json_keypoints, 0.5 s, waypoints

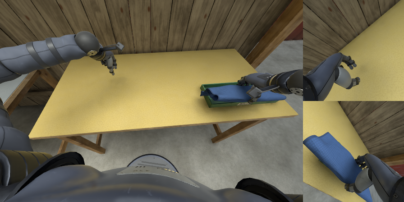R 467 -372 944, 9 -29 -95, 97 22 3, 65, tips 16 6 124, 21 86 125, 4 86 125, -13 85 122, -27 82 109. L 558 276 934, 0 0 -100, -98 -20 0, 34, tips 15 -22 124, 23 -72 125, 6 -71 125, -10 -40 66, -22 -39 60. Base. Camera 121 8 1315, 56 7 -83, 13 -99 0
{"right": {"points": [456.2, -336.5, 1057.7, 426.0, -381.2, 942.4, 508.6, -362.1, 944.6], "thumb": [16.0, 6.2, 124.1], "index": [20.8, 86.3, 125.2], "middle": [3.6, 85.9, 125.2], "ring": [-12.8, 84.7, 121.7], "little": [-27.5, 81.9, 109.2]}, "left": {"points": [558.3, 275.8, 1053.8, 531.9, 270.4, 933.7, 584.8, 281.5, 933.8], "thumb": [15.1, -22.3, 124.4], "index": [23.4, -71.6, 125.4], "middle": [6.5, -71.2, 125.4], "ring": [-9.9, -40.2, 66.0], "little": [-21.6, -39.3, 59.5]}, "base": [0.0, 0.0, 0.000]}

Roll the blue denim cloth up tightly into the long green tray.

{"right": {"points": [422.5, -432.3, 1056.6, 399.3, -475.4, 941.5, 467.7, -459.7, 943.3], "thumb": [16.4, 32.1, 121.1], "index": [20.5, 72.4, 124.3], "middle": [4.6, 79.8, 124.6], "ring": [-12.8, 81.4, 121.5], "little": [-27.4, 81.8, 109.2]}, "left": {"points": [558.2, 276.3, 1053.6, 531.7, 270.9, 933.6, 584.9, 282.0, 933.6], "thumb": [14.9, -21.8, 124.5], "index": [23.4, -71.5, 125.5], "middle": [6.2, -71.6, 125.4], "little": [-21.4, -39.3, 59.6]}, "base": [0.2, 0.0, 0.000]}
